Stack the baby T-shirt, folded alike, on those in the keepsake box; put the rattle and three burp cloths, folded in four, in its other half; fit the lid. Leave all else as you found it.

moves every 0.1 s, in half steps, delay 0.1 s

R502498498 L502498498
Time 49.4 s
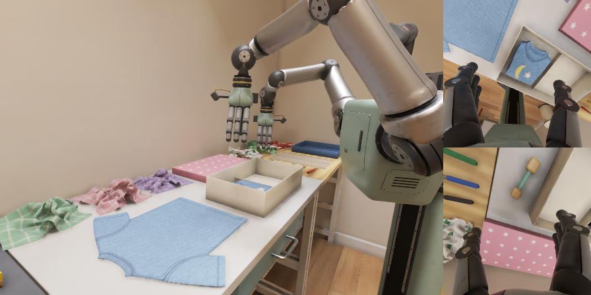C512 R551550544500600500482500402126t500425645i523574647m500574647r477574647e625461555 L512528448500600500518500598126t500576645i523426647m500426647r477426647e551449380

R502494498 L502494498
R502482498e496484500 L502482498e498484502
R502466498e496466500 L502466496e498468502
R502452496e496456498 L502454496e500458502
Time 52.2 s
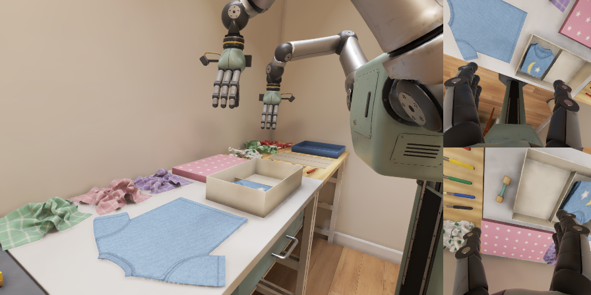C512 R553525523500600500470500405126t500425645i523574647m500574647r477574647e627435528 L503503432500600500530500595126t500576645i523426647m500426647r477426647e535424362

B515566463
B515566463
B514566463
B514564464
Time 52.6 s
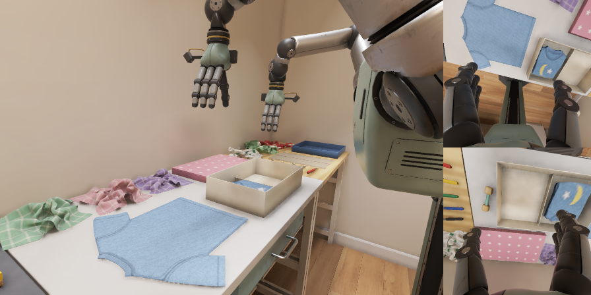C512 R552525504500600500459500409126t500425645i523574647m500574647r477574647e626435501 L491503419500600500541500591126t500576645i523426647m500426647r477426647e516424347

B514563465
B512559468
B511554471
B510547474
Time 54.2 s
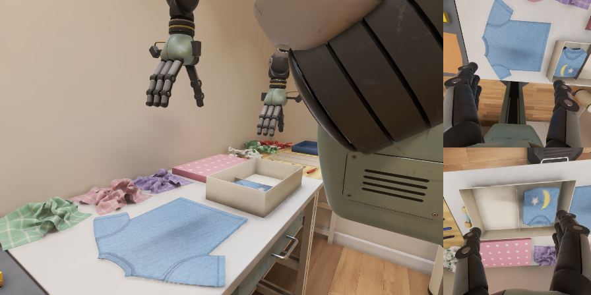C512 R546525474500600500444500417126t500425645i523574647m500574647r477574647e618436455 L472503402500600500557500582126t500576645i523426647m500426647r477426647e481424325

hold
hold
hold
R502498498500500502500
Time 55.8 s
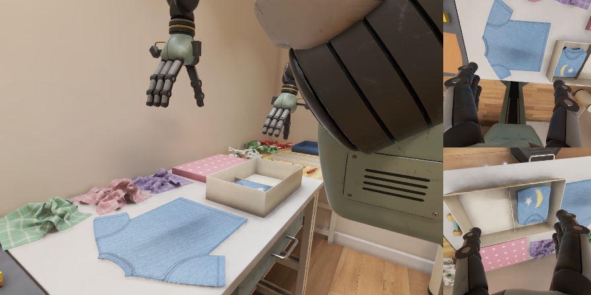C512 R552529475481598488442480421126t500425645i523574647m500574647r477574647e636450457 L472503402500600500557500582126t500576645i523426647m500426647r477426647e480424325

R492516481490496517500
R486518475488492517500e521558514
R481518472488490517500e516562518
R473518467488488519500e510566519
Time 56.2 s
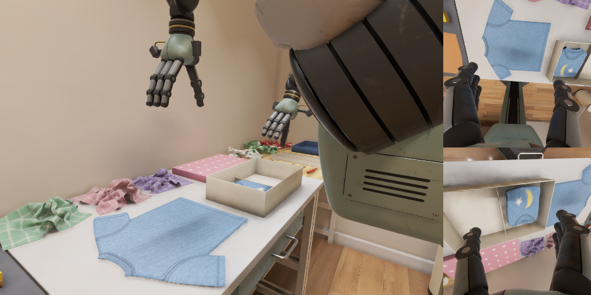C512 R550533471470593479449466421126t500425645i523574647m500574647r477574647e642462459 L472503402500600500557500582126t500576645i523426647m500426647r477426647e480424325

R467516463488486519500e504568520
R462514456488484519500e494570524
R455510449488482519500e485568527
R451506445490478519500e475564528
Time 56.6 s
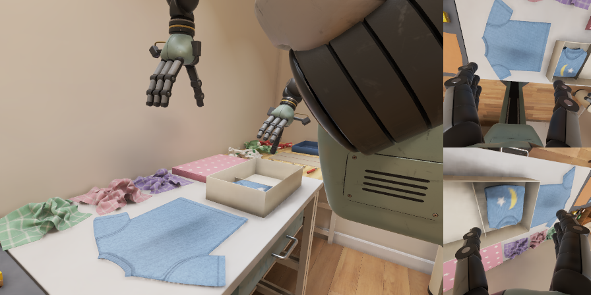C512 R542537463459585467464452420126t500425645i523574647m500574647r477574647e643476463 L472503402500600500557500582126t500576645i523426647m500426647r477426647e481424325

R447504441492476517500e465560531
R446500437494474518500e457552530
R444496432494470518500e451550531
R446492431496468518500e443542531
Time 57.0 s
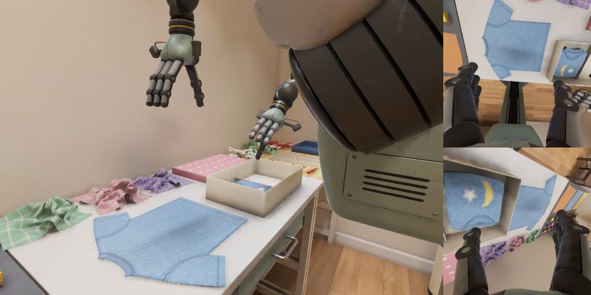C512 R530538450456577454486444418126t500425645i523574647m500574647r477574647e636489469 L472503402500600500557500582126t500576645i523426647m500426647r477426647e480424325

R449488427500468516500e437528530
R453486425503466514500e431516528
R457486424505464513500e425504525
R465486426509466511500e426496521
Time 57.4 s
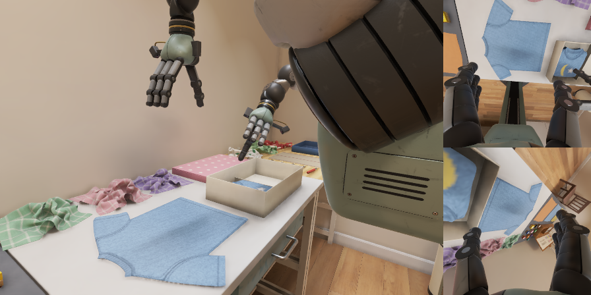C512 R518536434461573443514444418126t500425645i523574647m500574647r477574647e622496476 L472503402500600500557500582126t500576645i523426647m500426647r477426647e480424325

R470486431511466509500e422488519
R476488433513466509500e424478515
R482490436515466508500e425468511
R487494443518466506500e427458507
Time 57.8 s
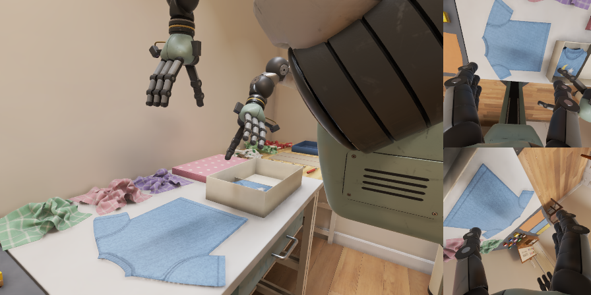C512 R512533419471575441539453421126t500425645i523574647m500574647r477574647e605493480 L472503402500600500557500582126t500576645i523426647m500426647r477426647e480424325

R493496451520468504500e432450501
R496498457520470502500e436446498
R501502466522472502500e443442490
R502502474524474502500e449434485
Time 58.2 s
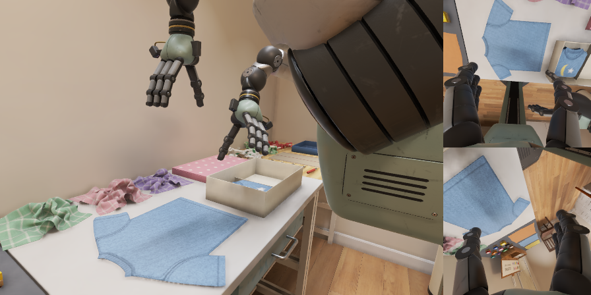C512 R510533409483583447559465427126t500425645i523574647m500574647r477574647e590482481 L472503402500600500557500582126t500576645i523426647m500426647r477426647e481424325

R506504482524476500500e452432479
R507504491524480498500e458436478
R506504497524482498500e462438474
R508504503524484498500e468440473
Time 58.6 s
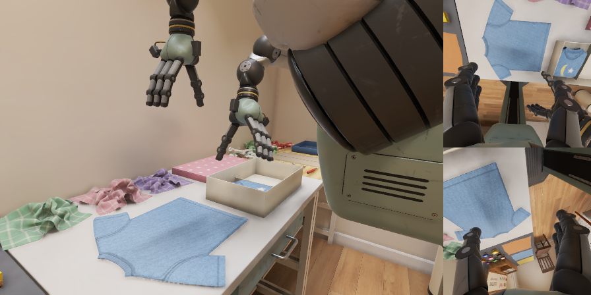C512 R511535406491592461571478434126t500425645i523574647m500574647r477574647e580468477 L472503402500600500557500582126t500576645i523426647m500426647r477426647e481424325

R507504509524486498500e473440471
R509502513524486498500e477442468
R509502515522488498500e481446466
R509500515520492498500e485452468
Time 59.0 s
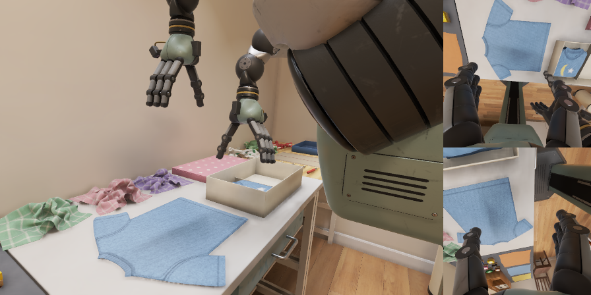C512 R513536409496597477579489439126t500425645i523574647m500574647r477574647e575454470 L472503402500600500557500582126t500576645i523426647m500426647r477426647e481424325

R506498517518494498500e487456471
R506496519518494498500e491460471
R506496517516494498500e493466473
R507496515514496497500e494472479
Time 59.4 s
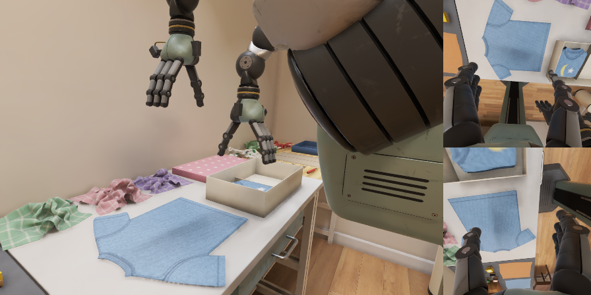C512 R514536413499600491582496442126t500425645i523574647m500574647r477574647e573444464 L472503402500600500557500582126t500576645i523426647m500426647r477426647e481424325

R505496513510498499500e496476482
R503496510508498499500e496480483
R503496508508498501500e497488488
Re497494494
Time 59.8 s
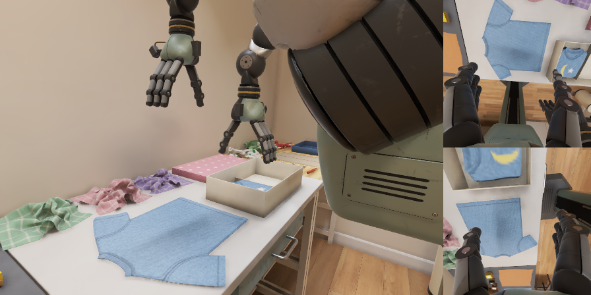C512 R515535417500600498583499444126t500425645i523574647m500574647r477574647e572439460 L472503402500600500557500582126t500576645i523426647m500426647r477426647e481424325

R502498500502500500500
hold
hold
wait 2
R500498496
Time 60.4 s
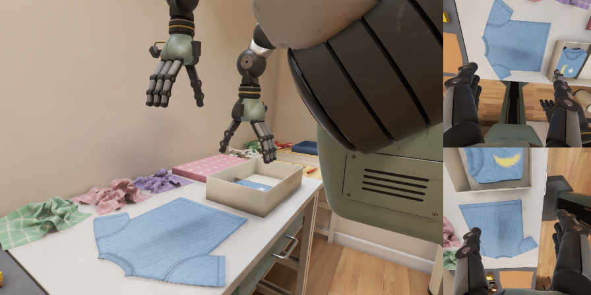C512 R515535417500600500583500444126t500425645i523574647m500574647r477574647e572438459 L472503402500600500557500582126t500576645i523426647m500426647r477426647e480424325

R501496494
hold
R502498496
hold
hold
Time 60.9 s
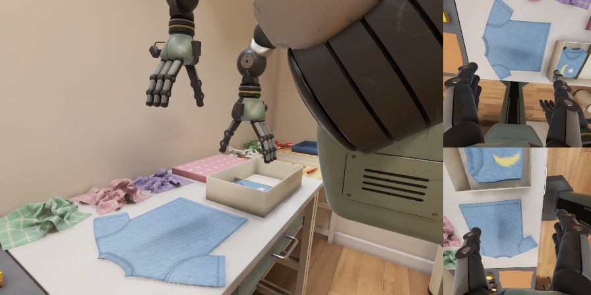C512 R515535417500600500583500444126t500425645i523574647m500574647r477574647e572437459 L472503402500600500557500582126t500576645i523426647m500426647r477426647e480424325

Rt500501500i500499500m500499500r500499500 L503500492500496500500t500498500i500502500m500502500r500502500
Rt500505500i500495500m500495500r500495500 L505500486500492500500t500495500i500505500m500505500r500505500
Rt500508500i500492500m500492500r500492500 L508502479500488500500t500492500i500508500m500508500r500508500
R500500496t500510500i500490500m500490500r500490500 L513504471500482500500t500490500i500510500m500510500r500510500e494498477
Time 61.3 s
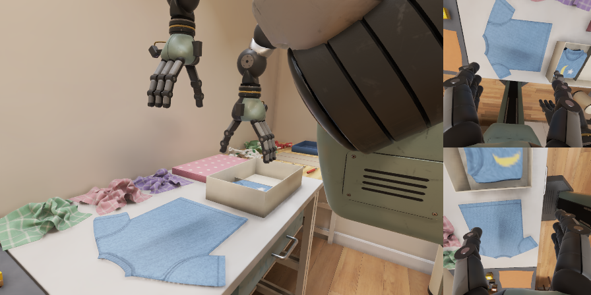C512 R515535417500600500583500444124t500428645i523570647m500570647r477570647e572437459 L473503401500600500553500585124t500572645i523430647m500430647r477430647e480424324

R501500494t500510500i500490500m500490500r500490500 L515506467500478500500t500490500i500510500m500510500r500510500e497494472
R501500494t500508499i500490499m500490499r500490499 L515506465500476500500t500492500i500510500m500510500r500510500e491496471
R500502496t500507499i500490499m500490499r500490499 L516510463500474500500t500493500i500510500m500510500r500510500
R500506496t500506500i500489500m500489500r500489500 L515514465500474500500t500494500i500511500m500511500r500511500
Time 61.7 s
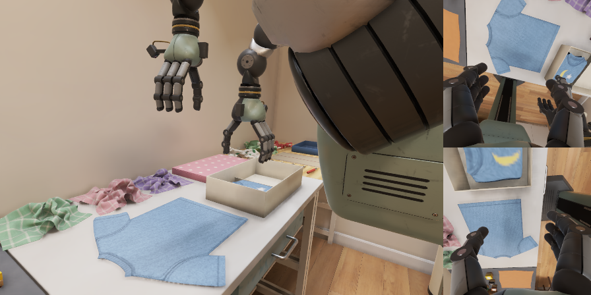C512 R515535416500600500583500444100t500439645i523557647m500557647r477557647e572438459 L476505394500600500538500593101t500561646i523443647m500443647r477443647e478423318

R500506496t500506500i500489500m500489500r500489500 L515516465500474500500t500493500i500511500m500511500r500511500
R500506496t500508500i500489500m500489500r500489500 L515516467500474500500t500493500i500511500m500511500r500511500
R502506496t500509500i500489500m500489500r500489500 L515516467500474500500t500492499i500511500m500511500r500511500
R502506496t500510500i500489500m500489500r500489500 L515518469500474500500t500491499i500511500m500511500r500511500
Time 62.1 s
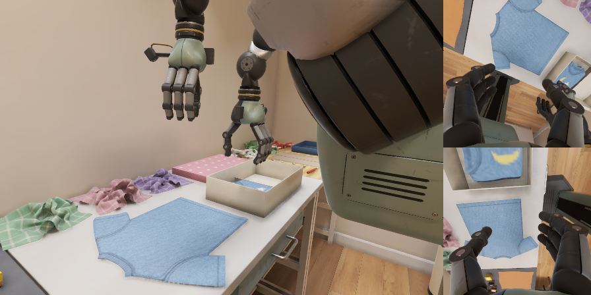C512 R515537416500600500583500444080t500446645i523543646m500543646r477543646e571438459 L479509387500600500518500598080t500554646i523456647m500456647r477456647e473425312

R502508496t500510499i500488500m500488500r500488500 L515520471500476500500t500490500i500512500m500512500r500512500
R500510496t500510499i500488500m500488500r500488500 L515522471500476500500t500490500i500512500m500512500r500512500
R500510496t500510500i500495500m500495500r500495500 L515524471500474500500t500490500i500505500m500505500r500505500
R500510496t500510500i500495500m500495500r500495500 L515526471500474500500t500490500i500505500m500505500r500505500
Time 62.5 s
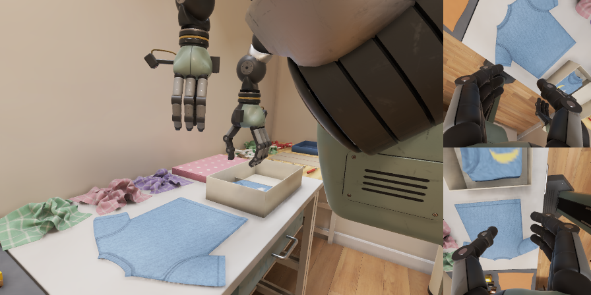C512 R515539415500600500583500444055t500457645i523530647m500530647r477530647e569439459 L482514381500600501499499600056t500544645i523470647m500470647r477470647e469428307

R502510496t500511500 L515526473500474500500t500490500i500504500m500504500r500504500
R502512498t500511500i500497500m500497500r500497500 L514526475500474500500t500489500
R502512498t500507499i500495499m500495499r500495499 L514528477500474500500t500496499i500503499m500503499r500503499e489512493
R500512496t500501500i500499500m500499500r500499500 L514530477498474500500t500487497i500507498m500507498r500507498
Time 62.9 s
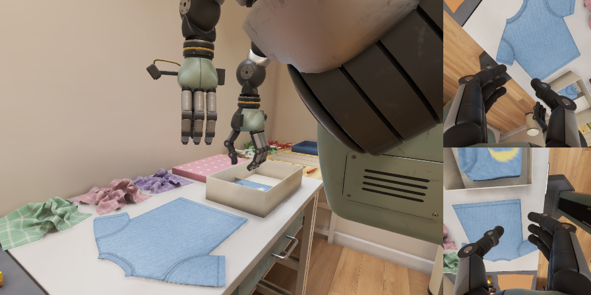C512 R515542415500600500583500444040t500469645i523527647m500527647r477527647e568440460 L485520375500600501479499598041t500532645i523474647m500474647r477474647e465432304

R500514496t500502500 L512530477500474500500t500497500i500500499m500500499r500500499
R502514496t500506499i500498500m500498500r500498500 L512532479500474500500t500496500i500501500m500501500r500501500
R502514496t500515496i500493498m500493498r500493498 L512532481500476500500t500501501i500497501m500497501r500497501
R502516498t500501500i500501500m500501500r500501500 L514532483500476500500
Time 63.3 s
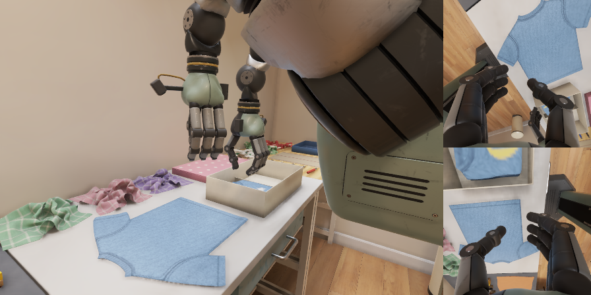C512 R515545415500600500583500444034t500473644i523524646m500524646r477524646e566442460 L488527371500600500459500591033t500527644i523476646m500476646r477476646e462435303

R500516498 L514532483500474500500
R500516498e486504497 L514534483500474500500
R502518496t500497501 L513536485500474500500
R502518496500500500500 L511536487500474500500
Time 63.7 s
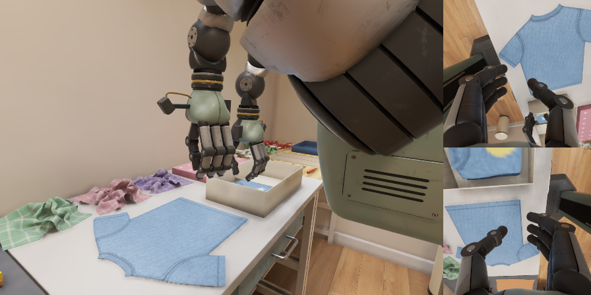C512 R515549414500600500583500444034t500473644i523525646m500525646r477525646e564443460 L490535367500600500442500582036t500528645i523475647m500475647r477475647e458439304

R502518498 L511536487500474500500
R500518498 L513536489500476500500e491516511
R502518496 L513536491500474500500e491518515
R502518496 L513536491502474500500e482530516
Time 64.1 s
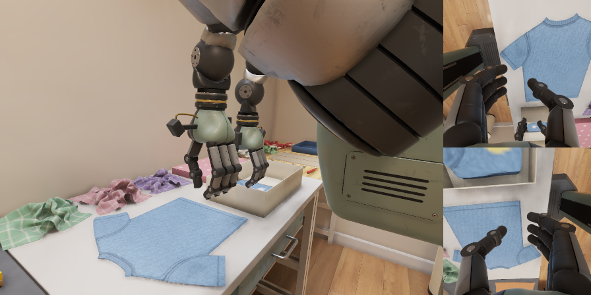C512 R515554414500600500583500444035t500473645i523526646m500526646r477526646e561446460 L493543365500600500427500568036t500528645i523475647m500475647r477475647e456443307

R502520498 L513538493502478500500e482534520
R502522498 L511538493500482500500
R502524498 L511542495
R502528498 L511546495
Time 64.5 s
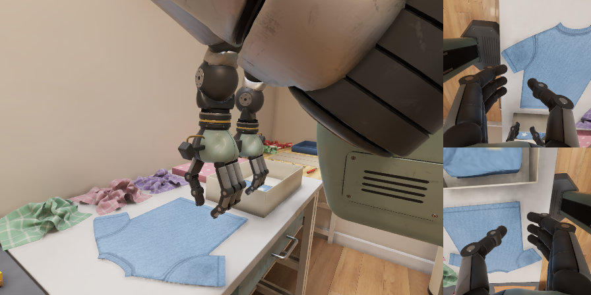C512 R515559414500600500583500444035t500473645i523526646m500526646r477526646e558448461 L495552364500600500417500556036t500528645i523475647m500475647r477475647e453449311

R502534498 L511550495
R502538498 L510554497
R502542496e476524500 L510556497
R502542496e476524500 L508556497
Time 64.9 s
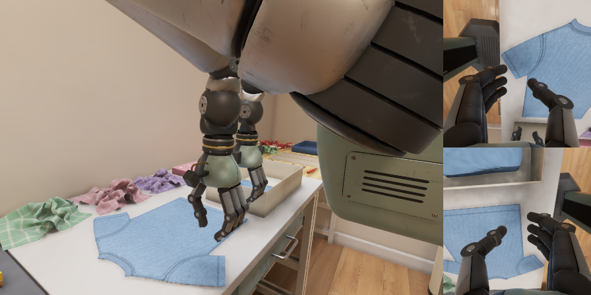C512 R515567414500600500583500444035t500473645i523526646m500526646r477526646e554453462 L497564363500600500417500556036t500528645i523475647m500475647r477475647e450456318

R502536498e480526502 L508552497
R502532498e484524502 L508544497
R502524498 L506532497
R502516498 L504520496
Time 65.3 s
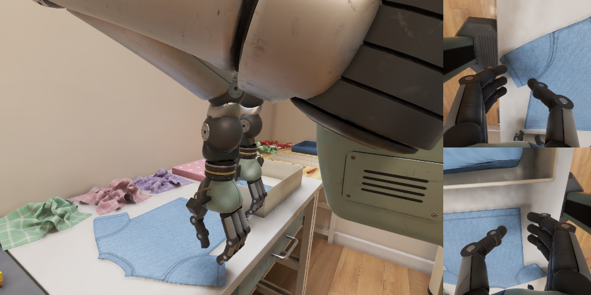C512 R515575413500600500583500444035t500473645i523526646m500526646r477526646e549458462 L499575363500600500417501556036t500528645i523475647m500475647r477475647e449465324

L502510498
hold
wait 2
R500500498
hold
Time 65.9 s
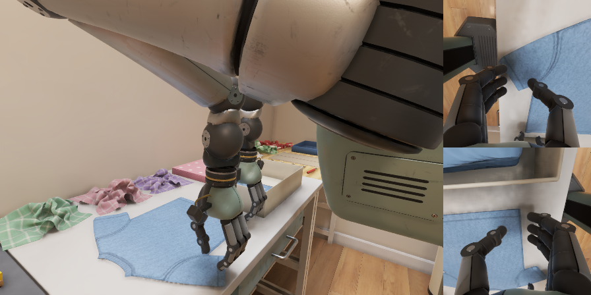C512 R515577413500600500583500444035t500473645i523526646m500526646r477526646e549460462 L499577363500600500417500556036t500528645i523475647m500475647r477475647e449467326

L502498498
hold
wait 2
R502502498 L500502498
R502506500 L500506500
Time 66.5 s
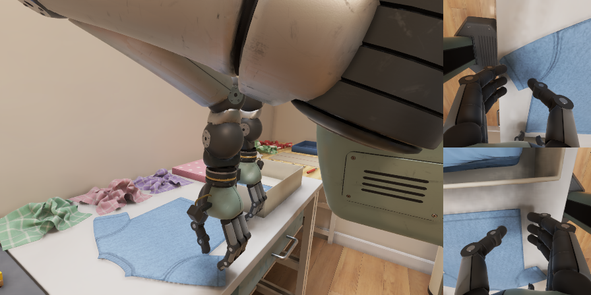C512 R515577413500600500583500444035t500473645i523526646m500526646r477526646e548460462 L499577363500600500417500556036t500528645i523475647m500475647r477475647e449467326

R502510500 L502510500
R500514498 L502514500
R500516498 L500518500
R502516498e495524508 L500516498
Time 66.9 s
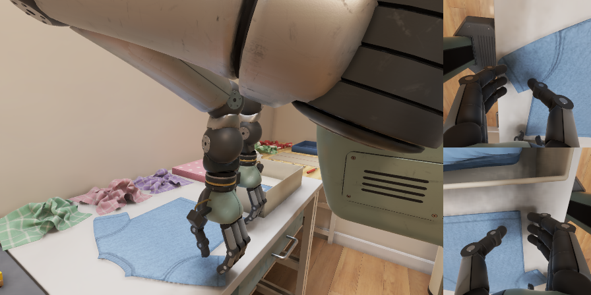C512 R515580413500600500583500444035t500473645i523526646m500526646r477526646e547462462 L499580363500600500417500556036t500528645i523475647m500475647r477475647e448469327

R502512498e501530514 L502512498
R500506500e503524512 L502508500
R500502500
R502500498
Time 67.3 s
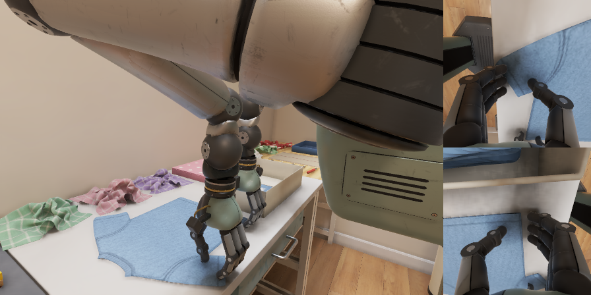C512 R515583414500600500583500444035t500473645i523526646m500526646r477526646e547468464 L499583363500600500417500556036t500528645i523475647m500475647r477475647e448472328

hold
hold
hold
R500500498 L502502498
R500504498 L502504498
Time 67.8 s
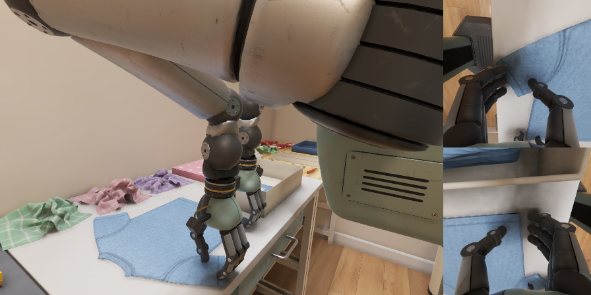C512 R515583414500600500583500444035t500473645i523526646m500526646r477526646e547468464 L499583363500600500417500556036t500528645i523475647m500475647r477475647e448472328

R502504498 L500504498
R502504498 L500504500
hold
R502504500 L502502498
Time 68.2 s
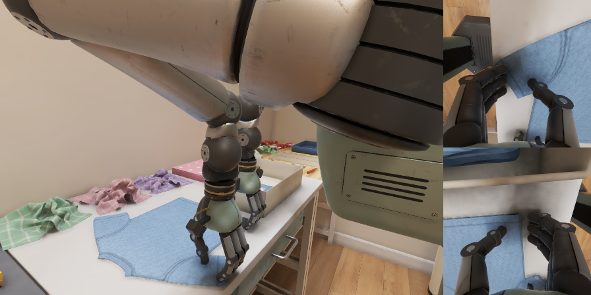C512 R515584413500600500583500444035t500473645i523526646m500526646r477526646e546468464 L499584363500600500417500556036t500528645i523475647m500475647r477475647e448473328

L502504498m500499500
R502502498
Li500499500
R502504498t500499501
hold
Lm500498501
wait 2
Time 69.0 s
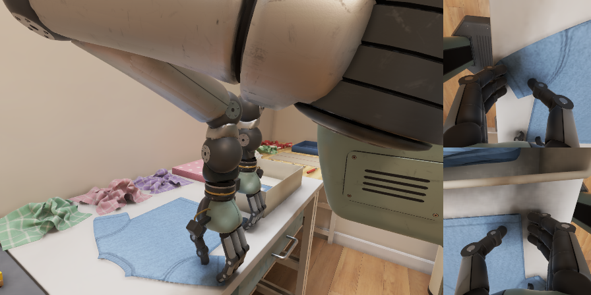C512 R515584413500600501583501444035t500473645i523526646m500526646r477526646e546468464 L499584363500600500417500556036t500528645i523475646m500475646r477475647e448473328

R500504500t500503500i500497500m500497500r500497500 L500504500t500497500i500503500m500502500r500503500
Rt500504500i500496500m500496500r500496500 L498504500t500495500i500504500m500504500r500505500
R498504502t500504500i500496500m500496500r500496500 L498502502i500504500
R498502502t500504500i500496500m500496500r500496500 L496502502t500495500i500504500m500504500r500505500
R498502502t500504500i500496500m500496500r500496500 L496504502t500495500i500504500m500504500r500505500
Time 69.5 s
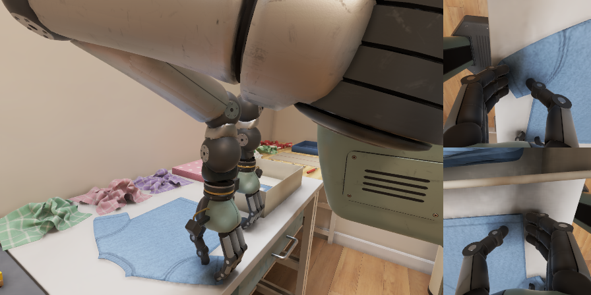C512 R515584414500600501583501444027t500477644i523521646m500521646r477521646e546468464 L498584364500600500417500556027t500523645i523479646m500478646r477480647e448473328

R498504502t500504500i500496500m500496500r500496500 L496504502t500496500i500504500m500503501r500505500
R498504502i500496500m500496500r500496500 L498502502t500496500i500504500m500503501r500505500
R498502502t500503500i500496500m500496500r500496500 L498502502t500496500i500504500m500503500r500505500
R498504502t500503501i500496500m500496500r500496500 L496504502t500496500i500504500m500504500r500505500
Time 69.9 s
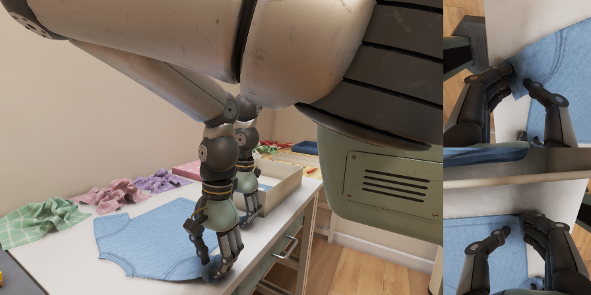C512 R514584415500600501583501444019t500480644i523517646m500517646r477517646e547469464 L497584364500600500417500556020t500519645i523483646m500482646r477485647e448473327

R498504502t500503501i500496500m500496500r500496500 L496504502t500496500i500504500m500504500r500505500
R498502502t500502501i500496500m500496500r500496500 L496504502t500496501i500504501r500505500
R498504502t500503501i500496500m500496500r500496500 L496502502t500496501i500504501m500503501r500505500
R498504502t500503501i500496500m500496500r500496500 L496504502t500496501i500504501m500503501r500505500
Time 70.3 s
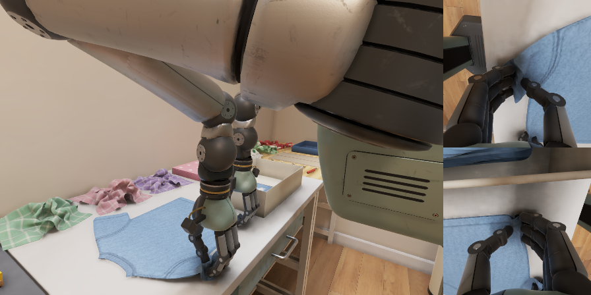C512 R513584415500600501583501444009t500486644i523512646m500512646r477512646e547469464 L496584365500600500417500556010t500514645i523488647m500486646r477491647e447473327

R498504502t500503501i500496500m500495500r500496500 L496504502t500495500i500505500m500504501r500505500
R498504500t500503501i500496500m500495500r500496500 Lt500495500i500505500m500504500r500505500
Rt500503501i500495500m500495500r500495500 L498504500t500495500i500506500m500505500r500506500
Rt500503501i500495500m500494500r500495500 Lt500495500i500505500m500505500
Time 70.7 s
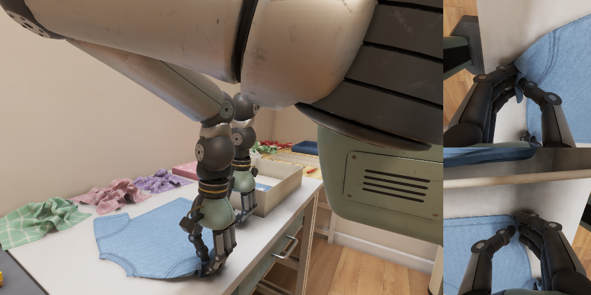C512 R512584416500600501583500444002t500489644i523508646m500509647r477508646e547469464 L495584365500600500417500556003t500510645i523493647m500490646r477496647e447473327

Rt500502500i500495500m500494499r500495500 Lt500495500i500505500m500502500
Rt500499500i500495500m500493499r500495500 Lt500493497i500503498m500504498r500504498
R502504500t500501500i500498500m500497499r500497500 L500504498t500482491i500509496m500511496r500509496
Rt500512495i500495497m500491496r500495497 Lt500473483i500513493m500517493r500514493
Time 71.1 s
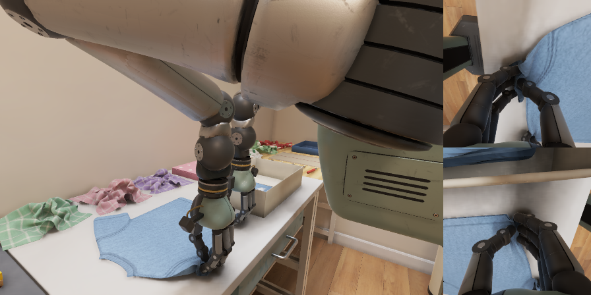C512 R512584416500600500583500444001t500489645i523503647m500507648r477504647e547469464 L495584366500600500417500556001t500508646i523498646m500489647r477501646e447473326

Rt500523488i500490494m500486493r500490494 Lt500471481i500513493m500519492r500513493
Rt500530482i500486492m500481490r500486492
Ri500490494 Li500504498r500504498
Ri500494497r500492496 Lt500475483i500501500r500501499
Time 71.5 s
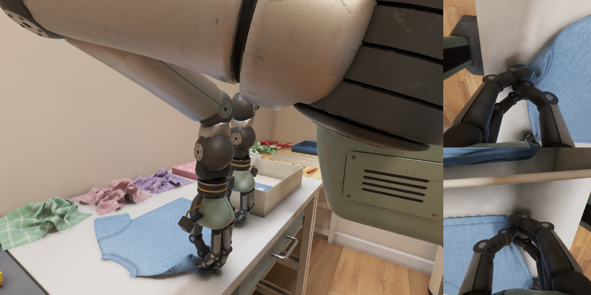C512 R512584416500600500583500444000t500493644i523491640m500510648r477495642e547469464 L495584366500600500417500556000t500503643i523511639m500486647r477514640e447473326

Ri500499500
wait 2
R502502498 L502500496
R502500498 L502494496
R502496500 L500488498
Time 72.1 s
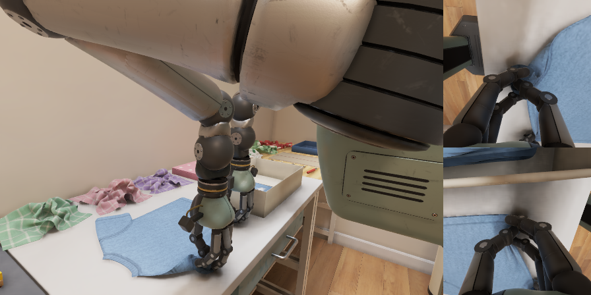C512 R512584416500600500583500444000t500494644i523490640m500511648r477494642e547469464 L495583366500600500417500556000t500501642i523511640m500485648r477513640e447472326

R502492500i500499500 L498482500t500480486
R500488500m500476490 L498476500m500525489
R500486500t500523485 L496474502m500526489
R500488502 L494474501
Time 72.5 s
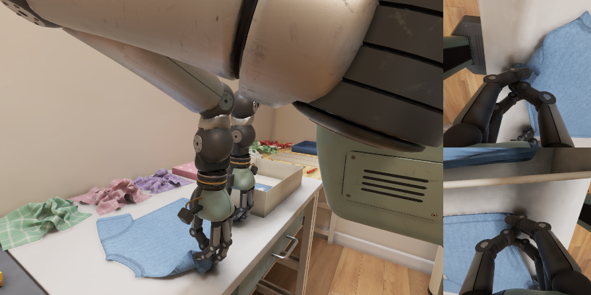C512 R512582416500600500583500444000t500497643i523489640m500512649r477493641e547468464 L495579366500600500417500556000t500497640i523511640m500483649r477513640e447470325

R498490502m500474489r500496498 L494474503
R498490502r500495498 L491476505
R498490502 L489478507
R498492502 L487480507
